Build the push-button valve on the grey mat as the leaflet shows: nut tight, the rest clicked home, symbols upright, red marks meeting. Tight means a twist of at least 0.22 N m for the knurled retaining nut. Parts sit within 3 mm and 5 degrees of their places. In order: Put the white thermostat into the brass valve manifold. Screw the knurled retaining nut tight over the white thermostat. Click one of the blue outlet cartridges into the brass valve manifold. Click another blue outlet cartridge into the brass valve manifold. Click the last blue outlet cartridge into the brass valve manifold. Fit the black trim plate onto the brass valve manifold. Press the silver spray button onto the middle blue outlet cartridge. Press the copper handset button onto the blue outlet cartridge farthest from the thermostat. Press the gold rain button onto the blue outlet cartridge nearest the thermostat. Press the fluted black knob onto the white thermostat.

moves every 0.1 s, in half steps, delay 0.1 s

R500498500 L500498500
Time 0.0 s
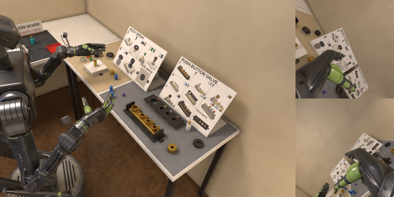C541 R459676446490487599598483508096t515488623i521606624m504606625r487607622l472604602e396749387 L442689574594484469466477409096t515512623i521394624m504394625r487393622l472396602e338749563

hold
Li501500500r500511501l500502501
Li502500500m501500500r500542494l502524507
Lm502500500r502564467l506554496
Lr503552448l507561468
Li501500500r502524456l504538454
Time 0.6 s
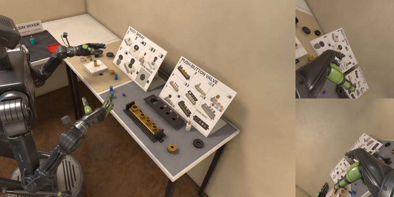C541 R459676446490487599598483508096t515488623i521606624m504606625r487607622l472604602e396749387 L442689574594484469466477409096t515512623i523395624m505394625r488449603l476436606e338749563

Ll502512463
Lr500500495l500500483
Lr500499495l501500494
Lr500499496
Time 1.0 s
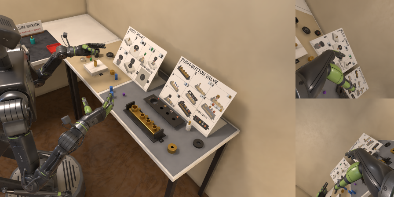C541 R459676446490487599598483508096t515488623i521606624m504606625r487607622l472604602e396749387 L442689574594484469466477409096t515512623i524395624m506394625r490460570l479461562e338749563

Ri501500500r500489501l500498501
Ri502500500m501500500r500458494l502476507 Lr500500499
Rm502500500r502436467l506446496
Rm502500500r503449447l507439468
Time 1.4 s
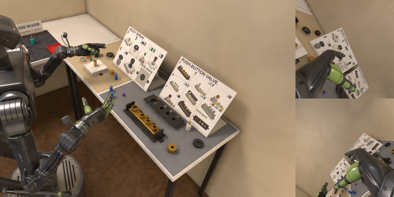C541 R459676446490487599598483508096t515488623i522605624m504606625r487591622l472598605e396749387 L442689574594484469466477409096t515512623i524395624m506394625r490460567l479461559e338749563

Ri501500500r502476456l504462454
Rl502488463
Rl500500483
Rt500501500i500499500m500499500r500501495l501500494 Lt500499500i500501500m500501500
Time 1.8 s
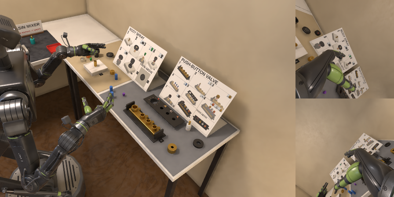C541 R459676446490487599598483508096t515488623i524605624m506606625r490540571l478539565e396749387 L442689574594484469466477409096t515512623i524395624m506394625r490460566l479461559e338749563

R510496500489502498500t500512501i500485501m500488500 L504496512511498505500t500488501i500515501m500512500
R527492503473504497500i500485501 L510490532530494511500i500515501
R543496507455506495500t500514501i500487500m500488500r500500499 L516490555549492522500t500486501i500513500m500512500
R557504509438508492500t500512500i500491500m500488500 L520500571565492528500t500488500i500511500m500512500e476428589
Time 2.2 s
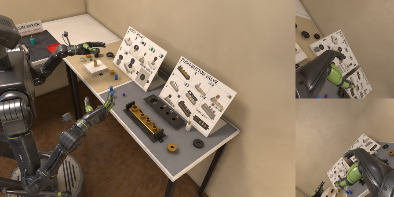C541 R462676446492497600598483508083t515497624i524593626m506597625r490540566l479539559e401745382 L443689577595491470469485406083t515503624i524407626m506403625r490460566l479461559e338746567

R561510511430510490500t500506500i500495500m500489500 L518510575573496532500t500489500i500505500m500512500e461416588
R561514511429512488500t500506500i500496500m500495500 L512516570574500534500t500494500i500505500m500505500e456410577
R563522510431516484500t500502500i500499500 L502520559574504534500t500499500i500501500e452402567
R567532512432520479500t500509500i500496500m500498500r500500499l500500499 L493526546574508537500t500493500i500505500m500502500r500500499l500500499e450394558
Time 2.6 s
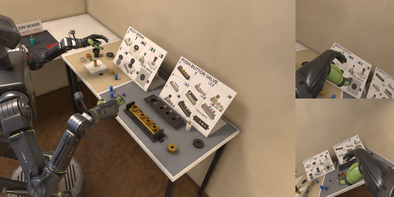C541 R475680449500546589597479511063t515507624i524585625m506585625r490540566l479539559e418722366 L447692593593529478470529409060t515490624i524416625m506416625r490460566l479461559e331728586

R575548514438522477500t500499500i500499500m500499500r500500499l500500501 L484528533572512540500t500499500i500501500m500501500l500499500e449386550
R582562514448522478500t500506500i500496500m500495500l500500499 L478532520570516542500t500492500i500504500m500505500r500500498l500500499e454378539
R582578516458520481500t500498500i500501500m500499500r500500501l500500501 L470536509567520544500t500502500i500499500m501501500r500500501l500500501e453376527
R577588517464518483500 L462540497563524546500r500500501e465406512
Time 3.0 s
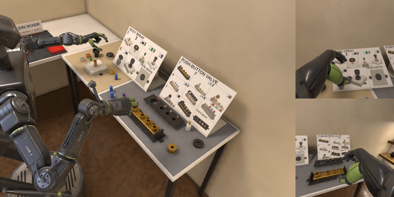C541 R493692451522578558594468508057t515511624i524582625m506583625r490540566l479539559e429707366 L443700601578563497449560438054t515487624i524419625m506417625r490460566l479461559e320704597

R563596515465516485500m500502500 L456540482560528548500m500499500r500500501e477448501
R547602516464516486500 L454542471556528549500
R529596514463516484500 L454540469549526546500
R512580514464514486500 L462534470539524539500
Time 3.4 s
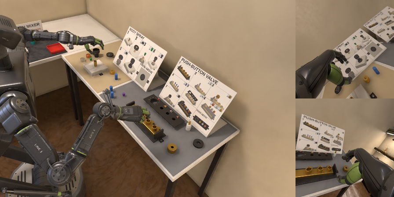C541 R509713453537587531591459506058t515511624i524583625m506584625r490540567l478539560e434715376 L434711599552584518419555479056t515489624i524418625m506418625r490460566l478461560e313690598

R501554509473510489500 L475522478524516527500
R498522504 L489508491511506512500
L495498496502502503500
hold
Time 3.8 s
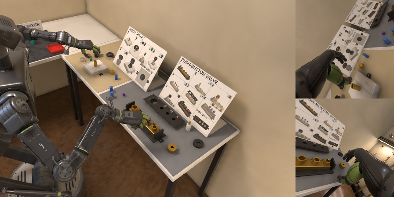C541 R511725454546588511588453507058t515510624i524583625m506584625r490540567l478539560e434721382 L428716595537588530408539499056t515489624i524418625m506417625r490460566l478461560e313688598

hold
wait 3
L499496498
R498496497
hold
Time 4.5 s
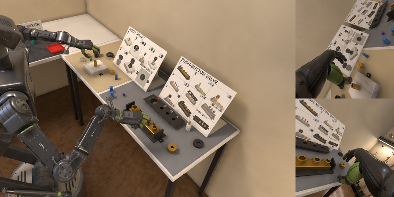C541 R511725454546588512588453507058t515510624i524583625m506584625r490540567l478539560e434721382 L427716595537588529408539499056t515489624i524418625m506417625r490460566l478461560e313688598

hold
hold
B503500500
B511500500
B523500500
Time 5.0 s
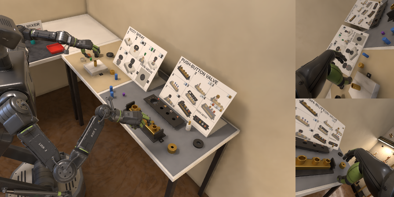C541 R511725454546588512588453507058t515510624i524583625m506584625r490540567l478539560e435721382 L428716595537588530408539499056t515489624i524418625m506417625r490460566l478461560e313688598

R507504503498500501500 B534500500
B543500500
L507502500 B550500500
B554500500
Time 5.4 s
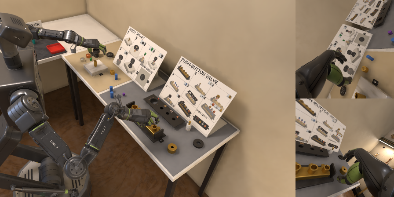C541 R523725459546588511588453507058t515510624i524583625m506584625r490540567l478539560e448721387 L440716600537588530408539499056t515489624i524418625m506417625r490460566l478461560e326687603

B555500501
B553500501
B549500500
B542499500
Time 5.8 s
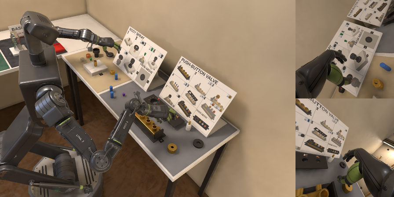C541 R547725468545588511588454508058t515510624i524583625m506584625r490540567l478539560e470721395 L463716609536588529408538499056t515489624i524418625m506417625r490460566l478461560e348688611

B533499500
B522500500
B510500500
hold
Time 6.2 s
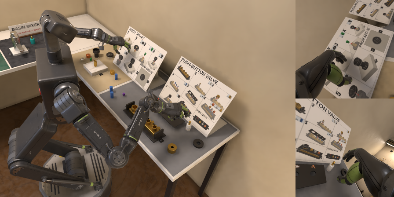C541 R561725473545588511588454508058t515510624i524583625m506584625r490540567l478539560e484721400 L478716614536588529408538499056t515489624i524418625m506417625r490460566l478461560e362689616

hold
hold
hold
hold
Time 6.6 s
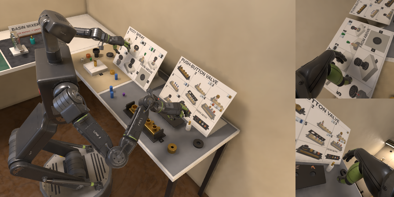C541 R560724473546588511588453508058t515510624i524583625m506584625r490540567l478539560e485721401 L477716614537588530408539499056t515489624i524418625m506417625r490460566l478461560e363688617

hold
hold
hold
R526492506497500514500 L485486513498494501500
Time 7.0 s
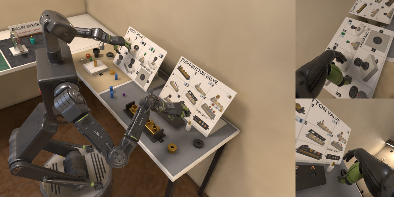C541 R561725473545588511588454508058t515510624i524583625m506584625r490540567l478539560e485721401 L478716614536588530408539499056t515489624i524418625m506417625r490460566l478461560e363688617

R555490516494500531500 L472478529497488502500
R570508524491500540500 L459482546495484503500
R577532524489500544500 L448490555495482506500
R565546521491500540500 L440498561495480506500
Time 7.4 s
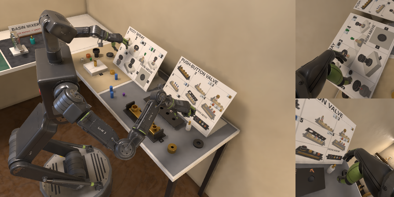C541 R573727477523597506597476510058t515510624i524583625m506584625r490540567l478539560e497715417 L470713622532590530408537489056t515489624i524418625m506417625r490460566l478461560e358699613

R541552513492500535500 L435504564495478506500
R518542505494500523500 L440510558495480506500
R504518499 L457518540496484505500
R499504496501502502500 L476516521499488503500
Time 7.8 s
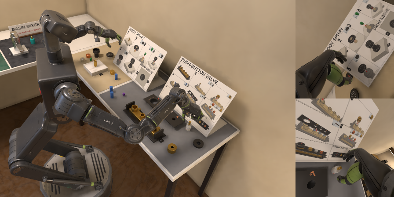C541 R580736480501600501599499511058t515510624i524583625m506584625r490540567l478539560e501711427 L458714634525592530409533475056t515489624i524418625m506417625r490460566l478461560e354707608

L490506507
R499498498500500500500
hold
hold
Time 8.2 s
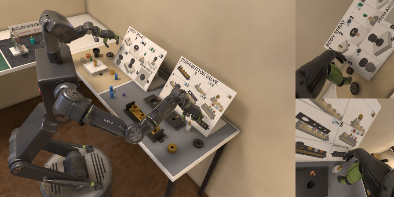C541 R580737480500600501599500510058t515510624i524583625m506584625r490540567l478539560e501711427 L455717637522593531410531470056t515489624i524418625m506417625r490460566l478461560e353709606

R502528499t500512500i500488500m500488500
R503556501
R500554500t500512500i500488500m500488500
R499530498t500510500i500489500m500489500
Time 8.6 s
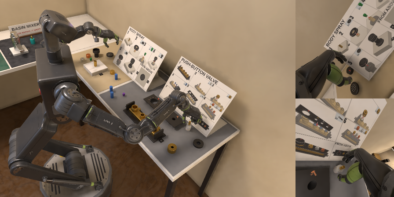C541 R580744480500600501599500510038t515520625i524573626m506573625r490540567l478539560e500715428 L455717637522593531410531470056t515489624i524418625m506417625r490460566l478461560e353709606

R499512498t500508500i500495500m500495500
Rt500503500i500495500m500494500
Ri500499500m500499500r500500499
Rt501507498i500495499m500495498r500500498l500500499
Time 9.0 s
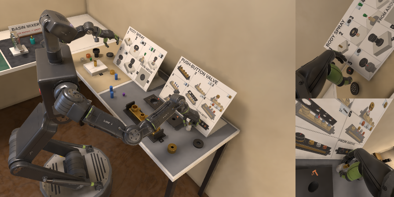C541 R580747481500600501599500510024t515527625i524566626m506566626r490540567l478539560e499716428 L455717637522593531410531470056t515489624i524418625m506417625r490460566l478461560e353709606

R501490497t501516496i499492498m500493497r500500497l501500497
R499478498t501512496i499494498m500495497r500500497
R498462497t501511497i499494498m500494498r500500497l501501497
R498454497r500500497l501501497
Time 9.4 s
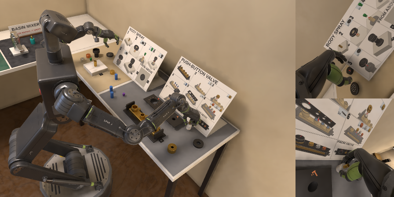C541 R580745481500600501599500510021t515528624i524564625m506565625r490540563l479539557e500715428 L455717637522593531410531470056t515489624i524418625m506417625r490460566l478461560e353709606

R499466498t501512497i499493498r500500497
Rt501514496m500493498r500500497l500500498
Rt501515496i499492498r500501497l500500498
Rt501514496i499493498l500500498
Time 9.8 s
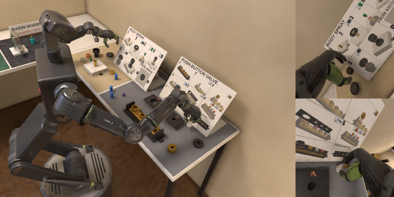C541 R580739481500600501599500510021t515528624i524564625m506565625r490540560l479540554e501713428 L455717637522593531410531470056t515489624i524418625m506417625r490460566l478461560e353709606

R496496498r500501497l500501498
R481482504t501512497
R461466510i499494498r500501498l500501499e499496484
R433460519t500511498m500494498l500501499 Le499490503
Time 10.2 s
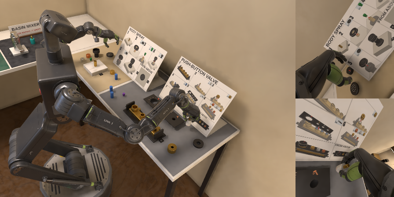C541 R578737481500600501599500510021t515528624i524563625m506564625r490541557l478541552e501713428 L455717637522593531410531470056t515489624i524418625m506417625r490460566l478461560e353709606

R410464528i499495499r499501499
R397472534t500511497m500495498r499501499
R393476535t501510497i499496499 L499498498500500500500
R393480535t501508498m500496499
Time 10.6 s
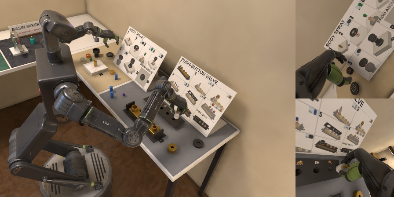C541 R555729488501600501599499510021t515528624i524564625m507565625r490542556l478542551e499716424 L455717637522593531410531470056t515489624i524418625m506417625r490460566l478461560e353708607

R391484536t500507499i499497499r500501500
R391486536501500502500r500500501e499512523
R391488536e507492517
R391492536i500497499l501500501e519468514
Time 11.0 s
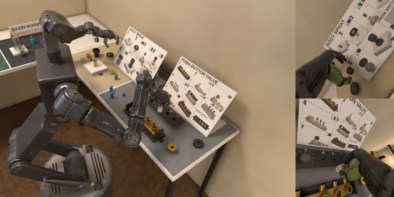C541 R534727495501600501599499510022t515527625i523564625m507565626r490543556l478542551e498718427 L455717637522593531410531470056t515489624i524418625m506417625r490460566l478461560e353708607

R391494536t501506498m500497498r500500501e533436509
R393502535t501505499i500498500m500498499r500500502l501499502e537416516
R401510532t500504499r500499502e534416528
R425520522501500502500t500507498i499497499m499497499r500499502l500499502e519448531
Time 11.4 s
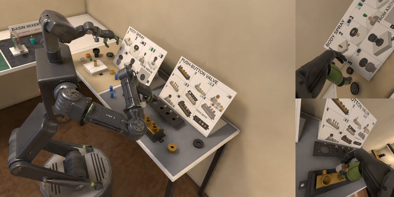C541 R510727503501600501599499510022t515527625i524564626m507565625r490542558l479541553e504706429 L455717637522593531410531470056t515489624i524418625m506417625r490460566l478461560e353708607

R451524514t500508498i499496499m499496499r500499500e507482524
R475516505t501507498r500500499l500501500e502496513
Rt501508498l500501499
Rt501509498i500495499m500496498r500501498l500501498
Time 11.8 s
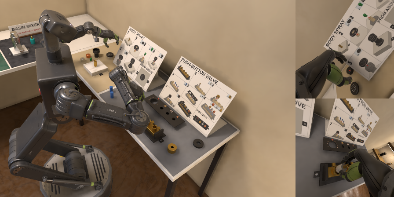C541 R501731506500600501599499510022t515528624i524564626m506565626r490542558l478541553e506700434 L455717637522593531410531470056t515489624i524418625m506417625r490460566l478461560e353708607

hold
R499498498t500508498r500501498
R498500497e501492502
R495504496e503488501
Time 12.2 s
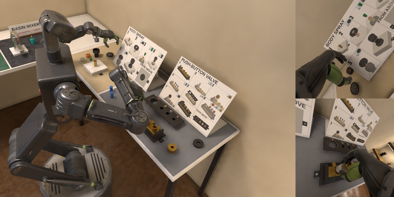C541 R501731506500600501599500510021t515528624i524564626m506564625r490542557l478541552e506700434 L455717637522593531410531470056t515489624i524418625m506417625r490460566l478461560e353708607

R497510495e502488499
R498516497e500492500
R499520498500500500500e502490499
R501524497e502486499
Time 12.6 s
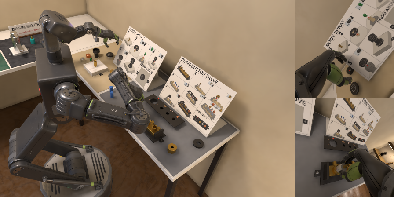C541 R501735505500600501599500510021t515528624i524564626m506565625r490543556l478541552e507697433 L455717637522593531410531470056t515489624i524418625m506417625r490460566l478461560e353708607

R501522497e502486499
R499518498e503488498
R499514498e503490501
R501508497e501492502
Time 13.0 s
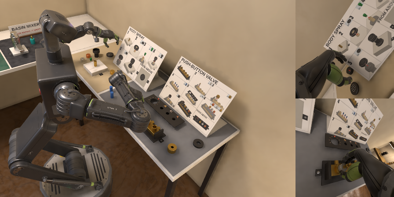C541 R501740506500600501599500510021t515528624i524563626m506564625r490543556l478541552e507695433 L455717637522593531410531470056t515489624i524418625m506417625r490460566l478461560e353708607

Re499496503
hold
hold
R498502497t501507499i499497499m500497500e501492502
Rt500502500i500499500m500499500e502486503
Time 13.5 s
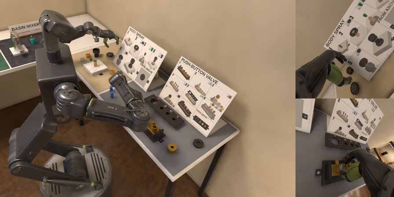C541 R501740506500600501599500510021t515528624i524563626m506564625r490543556l478541552e507694433 L455717637522593531410531470056t515489624i524418625m506417625r490460566l478461560e353708607

R499502498500500500500t500499500i500501500m500501500
R499498496t500497500i500503500m500504500
R501474494t500495500i500506500m500506500e504464499
R508450487t500483499i500515499m500517500r500499502l500500502e504432492
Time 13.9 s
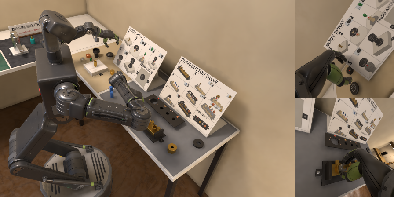C541 R501740505500600501599500510024t515526624i525564626m506566625r490543556l478541552e508692433 L455717637522593531410531470056t515489624i524418625m506417625r490460566l478461560e353708607

R533454456503500498500t500475500i499529499m500522501r500498506l501498505e494444441
R558472419504500495500t500479500i499524500m500521501r500500505l500499503e477468389
R570484401504500492500t500489500i499514500r500499503l501497504
R570490401505500487500r500500502l501499503
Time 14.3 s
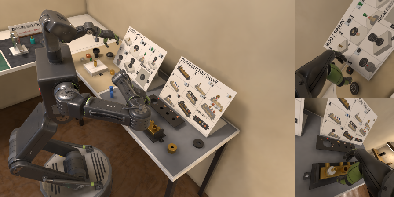C541 R508732496502600502599498510071t515503625i524591625m506588626r490541561l478540555e506681419 L455717637522593530410531470056t515489624i524418625m506417625r490460566l478461560e353708607

R570498404505500482500r500500502l501499503
R570502404502500479500r500500502
R570504404501500480500m501501499r500500502l500500501
R571508402500500483500l500500501
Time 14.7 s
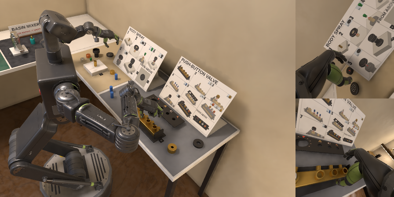C541 R527731473516598505598483510078t515501624i524593625m506593626r490541564l479539559e490682388 L455717637522593531410531470056t515489624i524418625m506417625r490460566l478461560e353708607

R572512404497500492500r500500502
R573518406493500505500r500499501
R574528410495500521500r500499501
R570536418494500531500
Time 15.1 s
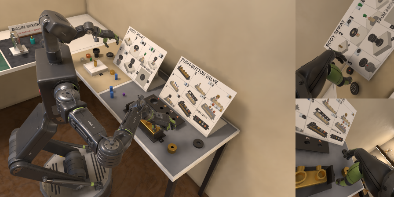C541 R542734455520598503597480510078t515501624i524593625m507594625r490541566l479539559e480683379 L455717637522593531410531470056t515489624i524418625m506417625r490460566l478461560e353708607

R551542440497500527500
R529542465499500516500
R511526485500500507500
R502506496
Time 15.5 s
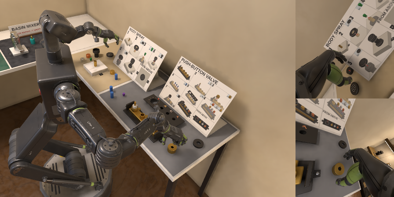C541 R553744441500600501599500511078t515501624i524593625m507594625r490540566l479539559e480683379 L455717637522593531410531470056t515489624i524418625m506417625r490460566l478461560e353708607

R497498499
hold
R500502500t500506500i500494500m500494500
R499522503t500512500i500488500m500488500
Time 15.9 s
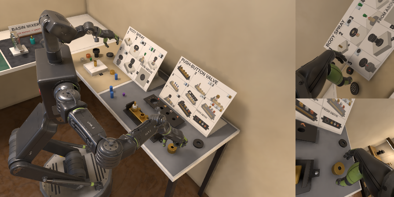C541 R553744441500600501599500511078t515501624i524593625m507593625r490540566l479539559e480683379 L455717637522593531410531470056t515489624i524418625m506417625r490460566l478461560e353708607

R497540507t500512500i500489500m500488500e511502509
R498536504t500511500i500489500m500488500e506504505
R500520500t500505500i500494500m500493500e505502504
R497510499t500506500m500497500r500500499e501502502
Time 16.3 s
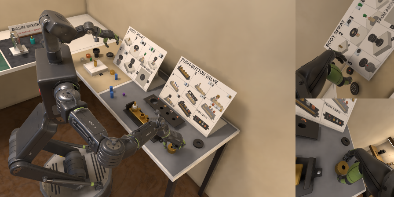C541 R553752442500600501599500511050t515514624i524579626m507579625r490540566l479539559e482684381 L455717637522593531410531470056t515489624i524418625m506417625r490460566l478461560e353708607

Rt500502500i500496500m500496500r500501500
Rt500503500i500496500r500500501
Rt500505499r500500501
R500490500t501517497i499493499m499493498r500500497l500501498
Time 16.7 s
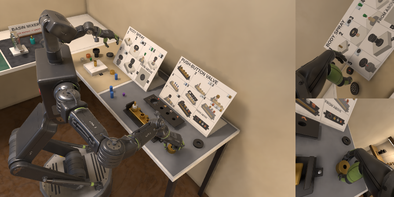C541 R553752442500600501599500511044t515517625i524575626m507576625r490540566l479539559e482684381 L455717637522593531410531470056t515489624i524418625m506417625r490460566l478461560e353708607

R499480498t502527493i499488497m499488496r500500497l501500497
R499462498t502523495i499489498m499489497r500500497l501501497
R500454500i499488498m500488497r500500497l501501497
R500466500t501518496i499490498m500489497
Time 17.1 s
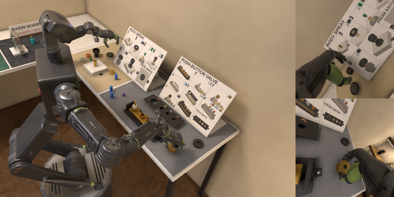C541 R553748442500600501599500511040t515520624i524574625m506575625r490540563l479539557e481683380 L455717637522593531410531470056t515489624i524418625m506417625r490460566l478461560e353708607

Rt501516497i499491498m500491498r500500497l500500498
Rt501513498i499493499m500493499r500500497l500500498
Rt501511498i499494499m500494499l500500498
Rt500511498i500495499r500501497l500501498
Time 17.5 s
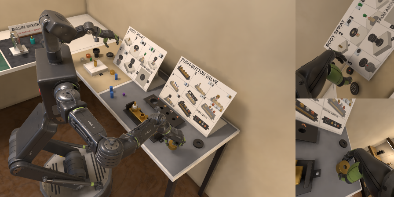C541 R553744442500600501599500511041t515519624i524574625m506575625r490540560l479540554e481683380 L455717637522593531410531470056t515489624i524418625m506417625r490460566l478461560e353708607

Rt500510498l500501498
R495484506500492500500t500508499i500496500m500495499
R485464517500480500500r499501499l500501499
R469448536500466500500t501509499
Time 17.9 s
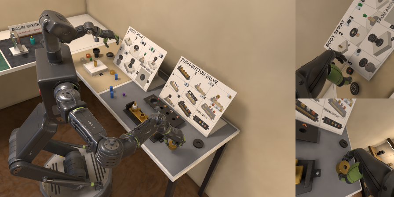C541 R553743443500600501599500513041t515518624i524574625m506575625r490541557l478541552e481682379 L455717637522593531410531470056t515489624i524418625m506417625r490460566l478461560e353708607

R452444557500452500500i499496499
R438448576500444500500t501508499r500501499
R434456584500442500500i499497499r500501500
R432462588500442500500l500500501
